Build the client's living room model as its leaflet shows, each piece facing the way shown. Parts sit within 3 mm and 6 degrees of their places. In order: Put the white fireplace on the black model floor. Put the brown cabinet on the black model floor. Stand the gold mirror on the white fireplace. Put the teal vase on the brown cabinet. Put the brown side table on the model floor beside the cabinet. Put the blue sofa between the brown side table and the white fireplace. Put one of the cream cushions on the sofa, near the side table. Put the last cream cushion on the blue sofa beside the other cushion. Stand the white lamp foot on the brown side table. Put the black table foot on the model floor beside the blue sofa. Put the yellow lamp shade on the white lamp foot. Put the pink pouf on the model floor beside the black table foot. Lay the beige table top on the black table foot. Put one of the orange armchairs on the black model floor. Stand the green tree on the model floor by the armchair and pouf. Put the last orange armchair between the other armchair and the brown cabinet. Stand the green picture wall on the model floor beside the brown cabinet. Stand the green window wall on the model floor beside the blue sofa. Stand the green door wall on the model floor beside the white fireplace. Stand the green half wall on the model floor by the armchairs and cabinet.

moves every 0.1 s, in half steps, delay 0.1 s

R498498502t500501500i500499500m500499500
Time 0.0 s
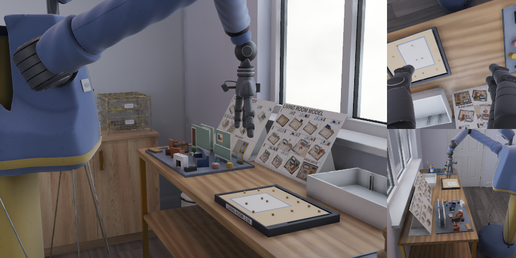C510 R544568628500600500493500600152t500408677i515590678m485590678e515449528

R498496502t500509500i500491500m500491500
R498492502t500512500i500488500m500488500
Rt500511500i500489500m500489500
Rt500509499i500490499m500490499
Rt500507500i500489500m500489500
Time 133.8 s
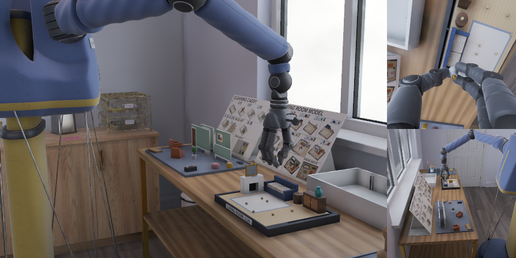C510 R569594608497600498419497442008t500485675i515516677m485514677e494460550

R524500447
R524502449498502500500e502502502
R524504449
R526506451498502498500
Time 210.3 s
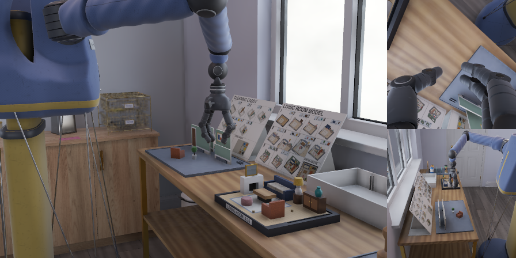C510 R519586674498600501419498559038t500469676i515530678m485529679e508462571

R457498626502532500500e547514608
R456498628500532500500e545516612
R456498628500530500500e541514618
R456498628502530500500e531516619
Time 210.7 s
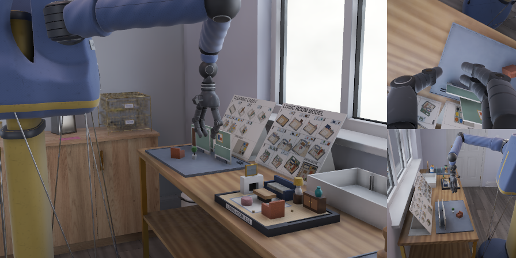C510 R511586701499600501435498576038t500469676i515530678m485529679e520465596

R459496624502532500500e525508617
R459500614502530500500e517484619
R465494605502526498500e511474609
R470502583500520500500e506498582
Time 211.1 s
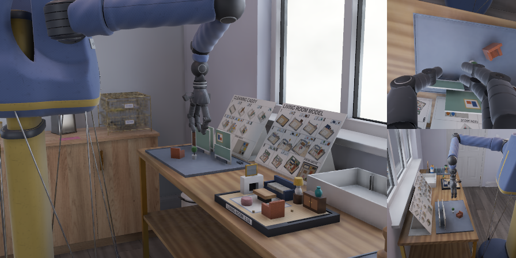C510 R503586727499600502454498589038t500469676i515530678m485529679e526464624

R477502565500516500500e503512560
R482508555502514500500e502516548
R482516551502512500500e500526548
R486532539502510498500e500534536
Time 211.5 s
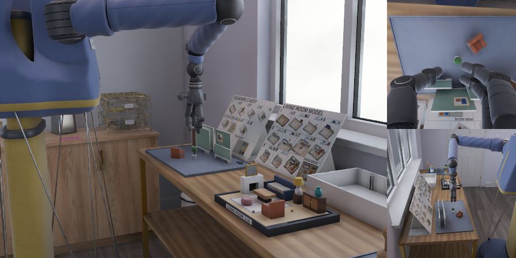C510 R499588741499600502465498594038t500469676i515530678m485529679e527464641

R489546524500506498500e501542524
R495548512e501540512
R496548504e502538506
R498528500e500524498
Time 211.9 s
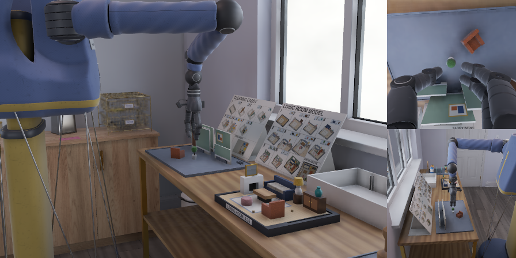C510 R497598745499600502469498595038t500469676i515530678m485529679e527472648

Re500508496
hold
hold
hold
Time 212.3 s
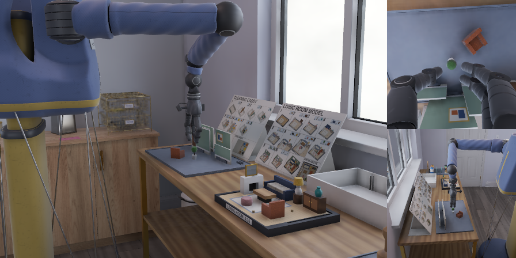C510 R497600745500600502469498595038t500469676i515530678m485529679e527474648

R498498502
hold
R498500502
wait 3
R498514500
